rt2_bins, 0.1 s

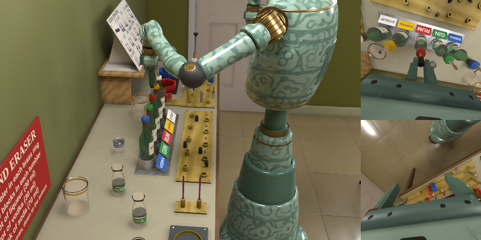R 254 -418 293, -1 1 -100, -1 100 1, 110. L 459 302 278, 0 0 -100, -34 94 0, 15. Base. Camera -300 1708 1011, 36 -79 -50, -91 -41 1

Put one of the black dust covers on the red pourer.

0 128 128 128 128 128 128 0 128 128 124 128 128 128 233 128 128 128
